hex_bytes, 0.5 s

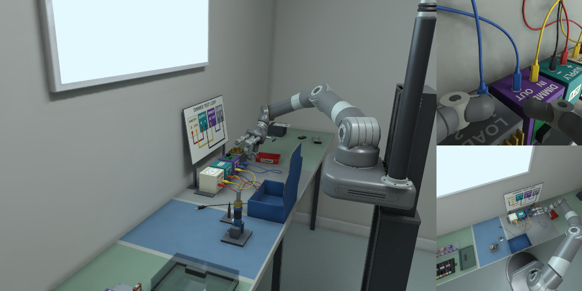R 164 620 1772, -40 72 -56, -32 -69 -65, 28, tips 0 -27 158, 30 125 157, 0 24 160, -30 123 159. Base. Camera 1506, 1 30 95, 100 -2 0

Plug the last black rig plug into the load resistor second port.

8A2C36928B8E80A70ED06800800800800800800800800800800800800800800800
